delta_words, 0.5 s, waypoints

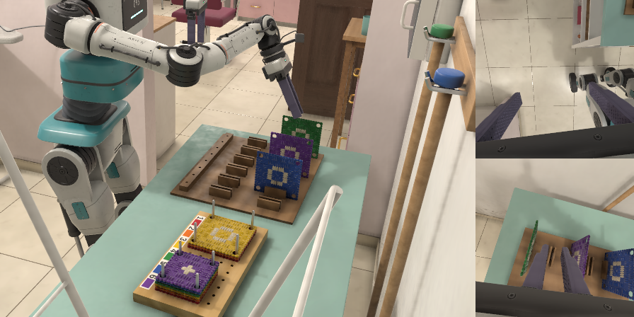R 207 605 1405, 44 87 -22, -25 -12 -96, 24. L -118 554 1850, 0 100 0, -17 0 -99, 128. Base. Camera 775, 3 48 88, 100 -6 0

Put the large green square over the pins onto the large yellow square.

R right 30 down 6 away 40 tipaway 7 cw 5 tipleft 2 L left 1 tipaway 0 B500500500
